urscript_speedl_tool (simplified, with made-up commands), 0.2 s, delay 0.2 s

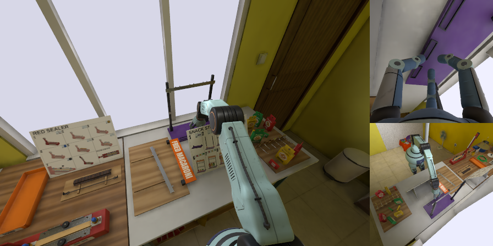R 89 712 739, -10 96 24, -36 -26 90, 31, tips 0 -23 147, 20 12 147, -21 12 147. Base. Camera 1578, 0 66 75, 100 0 0

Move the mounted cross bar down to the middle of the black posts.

speedl(in_tool([0.000, 0.001, -0.007, 0.00, 0.00, 0.00]), a=5)
rq_move(201)
set_thumb([0.000, 0.000, 0.000])
set_index([0.000, 0.000, 0.000])
set_middle([0.000, 0.000, 0.000])
set_base([0.000, 0.000, 0.00])
